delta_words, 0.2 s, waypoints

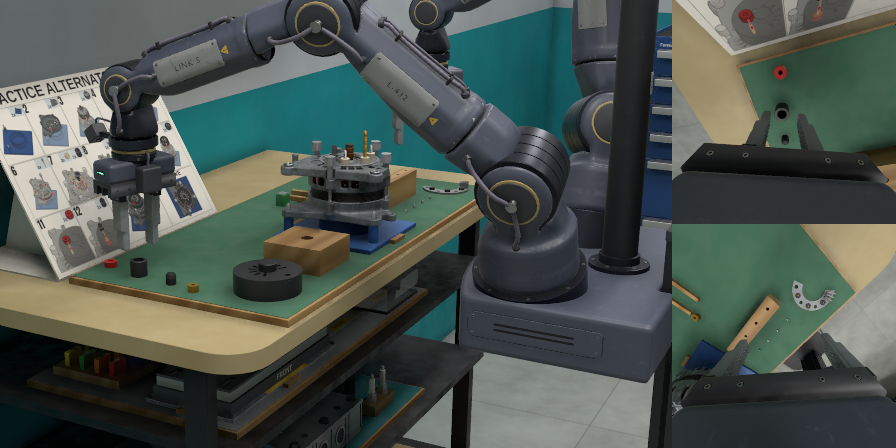R 170 415 1993, 0 100 0, 95 0 32, 104. L -286 480 1560, 0 100 0, 72 0 69, 38. Base. Camera 547, 0 28 96, 100 -1 0

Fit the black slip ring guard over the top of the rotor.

R right 22 down 25 away 43 cw 9 L right 0 B500500500
